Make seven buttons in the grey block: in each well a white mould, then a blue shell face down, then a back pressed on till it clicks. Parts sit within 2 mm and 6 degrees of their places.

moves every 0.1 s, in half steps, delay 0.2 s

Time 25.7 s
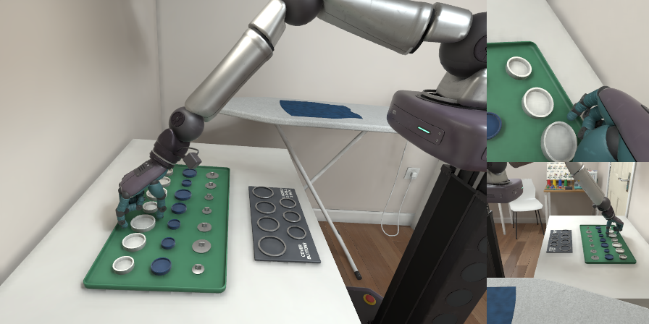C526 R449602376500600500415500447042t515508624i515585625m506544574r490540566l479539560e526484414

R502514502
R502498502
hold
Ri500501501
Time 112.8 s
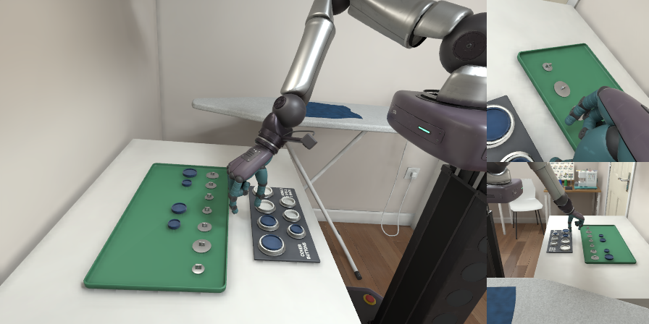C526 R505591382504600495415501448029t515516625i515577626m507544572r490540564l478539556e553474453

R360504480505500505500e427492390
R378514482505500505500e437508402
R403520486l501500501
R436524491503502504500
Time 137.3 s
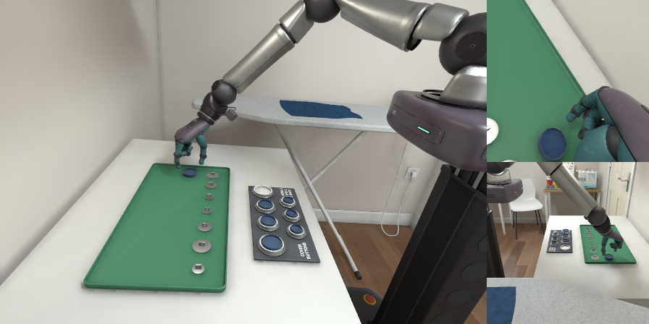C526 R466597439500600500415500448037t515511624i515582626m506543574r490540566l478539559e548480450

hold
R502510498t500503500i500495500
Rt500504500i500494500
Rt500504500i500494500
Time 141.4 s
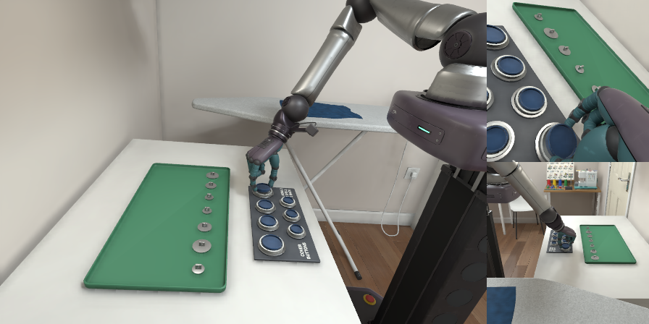C526 R520600418506599490415500448026t515518624i515572626m506545563r490543556l478542551e582478471

hold
Rt499510498
hold
hold
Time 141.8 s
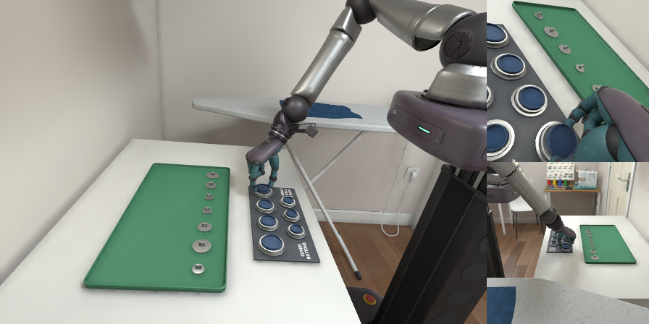C526 R520600419506599490415500448026t515518624i515572626m506545563r490543556l478542551e582478471

R502500498504502501500t500505499i501495499
R502498498507502503500t501500500i500499500
R502490498t501498500i500502500
R502484498505498503500t501496500i500504500
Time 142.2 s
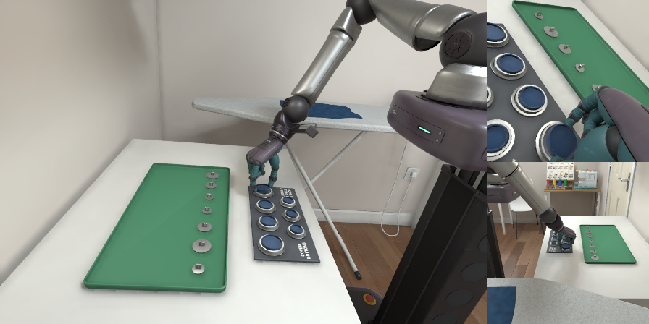C526 R520600418506599491415500448026t514517624i515573626m506545563r490543556l478542551e582478471

R497472490502492502500t500494500i500509500m500499503r500499502l500499501
R489466477500486502500i500507500m500499507r500497503l501497503
R473462453500476502500t500499501i500504500m500498507r500499505l500499504
R459462429503466504500t500501500m500499507r500499503l501498504
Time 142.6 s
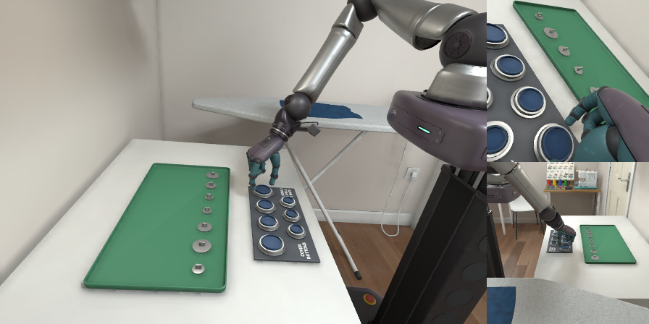C526 R520597418505600493416500446034t515513624i515579626m506544565r490542557l478542551e583477471

R443466405503456504500i500499500m500500505r500500502l501499506e397460434
R435472388503450506500t500501500r500501504e380466417
R429478377503446506500r500500504e374474403
R427484373503444506500e379484395
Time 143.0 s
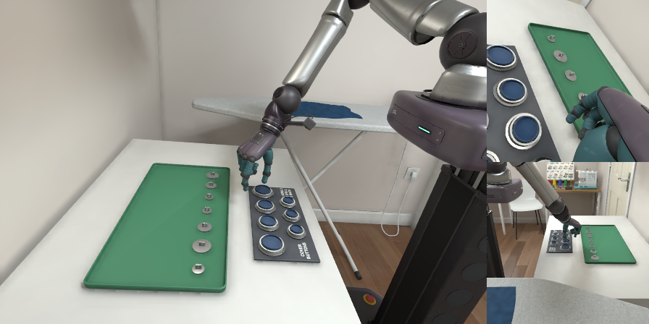C526 R513592407504600495428499431034t515513624i515581626m506543573r490541561l479539557e572470464

R426490371503444506500
R426494371503444506500r500499501
R427500373503444506500r500499501
R429508377503446504500r500499501
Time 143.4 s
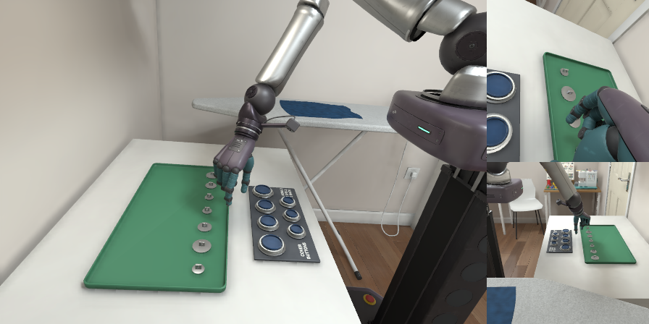C526 R500589387503600497453499412034t515513624i515580626m506544574r490541565l479539559e552467448

R440514394503452504500r500500501
R451520414503462504500
R467522442501476504500
R481522466500488502500
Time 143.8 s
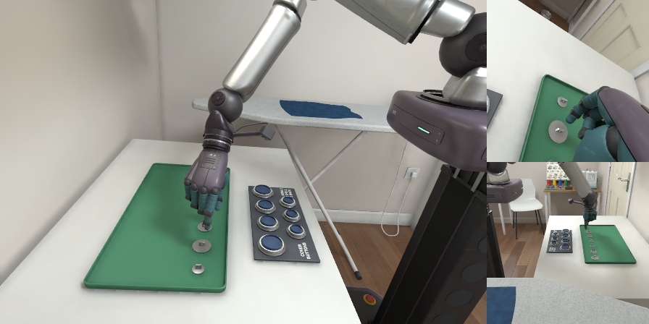C526 R489591368501600500480500402034t515513625i515580626m506544574r490540566l479539559e537470430

hold
hold
hold
R502500500
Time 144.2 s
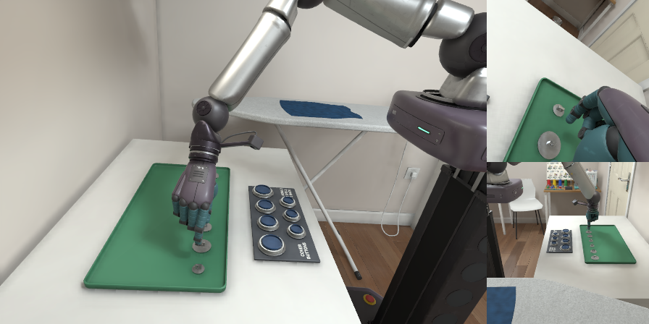C526 R485594362500600500488500401034t515513625i515580626m506544574r490540566l479539559e532475423

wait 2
R500518500t500505500i500495500
R498536500
R498544500i500495500
R500538500t500504500i500494500
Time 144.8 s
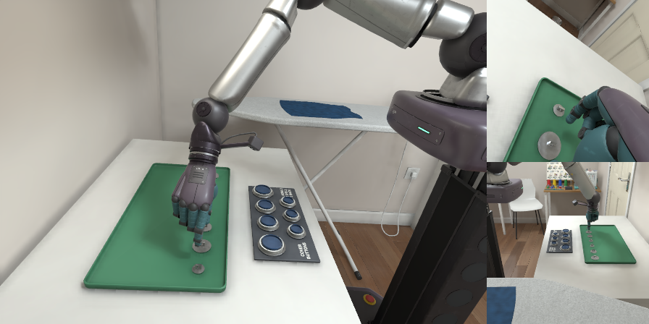C526 R485596362500600500488500401031t515515625i515578626m506544574r490540566l479539559e531478423

R500524500t500504500i500494500
Rt500504500i500493500
Rt500504500i500493500
Rt500505500i500493500
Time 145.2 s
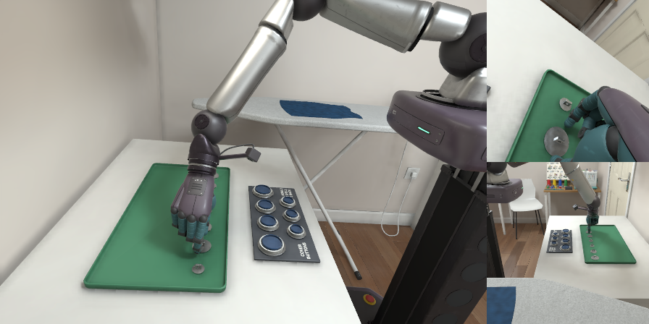C526 R485602362500600500488500401024t515519625i515572626m506544574r490540566l479539559e530482422

R502498500t500505500i500493500
Rt500505500i501493500
Rt500505500i501493500
Rt500505500i501493500
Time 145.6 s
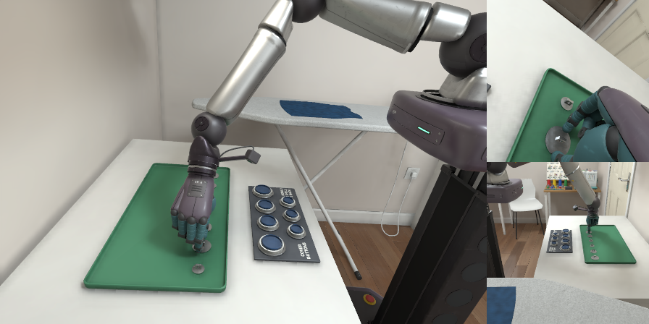C526 R485602362500600500488500401015t515524625i515564626m506544574r490540566l479539559e530482422

Rt500503499i500495498
Rt500506498i501493497m500500498r500500498l500500499
Rt500507498i501493497m500500497r500500497l500500497
Rt500508498i501493498m500500497l501500497
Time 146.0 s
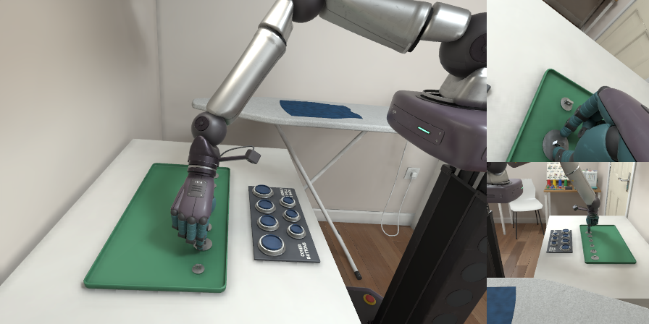C526 R485602361500600500488500401006t515529625i516557626m506544574r490540566l479539559e530482422

Ri501495499m500500497r500500497
Rt500497501i499505501m500500503r500500503l500500503
Rt500501500i500501500m500500502r500500502l500500502
Rt500504499i500498499m500500498r500501498l500501499
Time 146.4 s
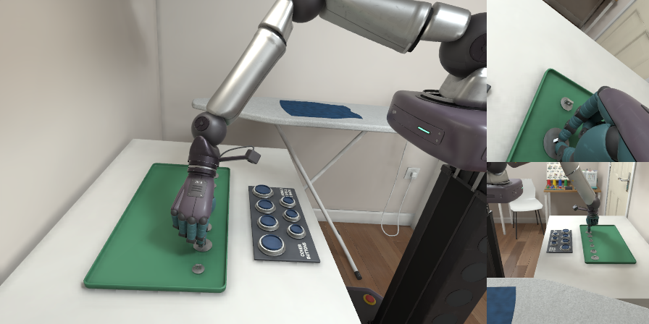C526 R485602361500600500488500401000t515535623i517551624m506544570r490540563l479539556e530482422

Rt501506499i501495499m500500497r500500497l501500497
Rm500500497l501500497
Rm500500497r500500497l500500498
Rt500505499i500495499l500500498
